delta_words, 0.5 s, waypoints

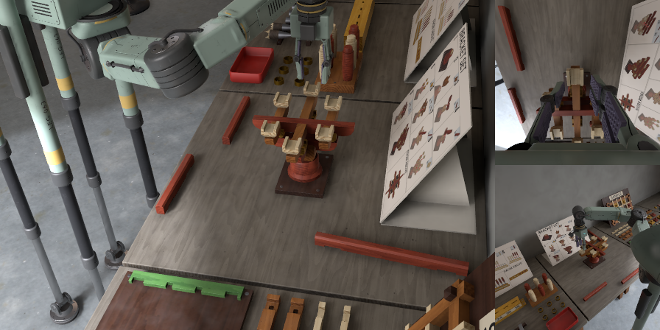R 88 720 1260, 0 100 0, 96 0 -29, 44. Base. Camera 939, -5 61 79, 100 8 0

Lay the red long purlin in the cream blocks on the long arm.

R right 32 up 22 near 124 cw 32 close 12
